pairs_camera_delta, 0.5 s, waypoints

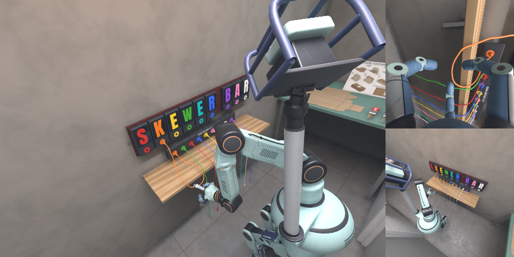R 41 358 1056, -59 4 81, 6 -99 9, 53, tips 0 -35 136, 30 17 136, -30 18 136. Base. Camera 1661, -10 -82 -56

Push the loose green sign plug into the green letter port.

position x=+97 y=+149 z=+87 rotation rx=+0.1 ry=+6.6 rz=-13.6 thumb thumb_x=+0 thumb_y=+0 thumb_z=+0 index index_x=+0 index_y=+0 index_z=+0 middle middle_x=+0 middle_y=+0 middle_z=+0 | base forward=+0 left=+0 turn_left=+0.0
